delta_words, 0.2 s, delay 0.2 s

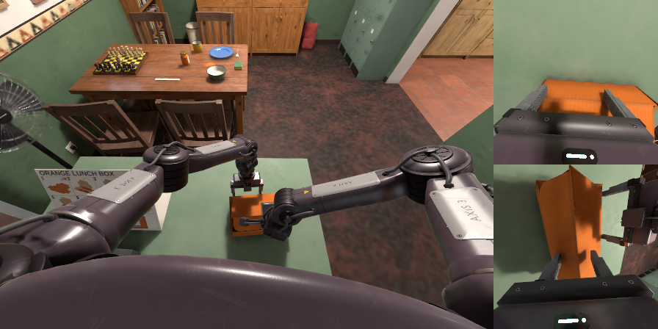R 73 697 236, -4 90 43, -8 -43 90, 57. L 1 774 371, 1 99 -12, 100 0 8, 110. Base. Camera 850, 0 83 56, 100 0 0

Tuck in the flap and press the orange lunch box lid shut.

R left 1 down 7 away 17 tipnear 1 close 1 L near 1 tipaway 0 B500500500
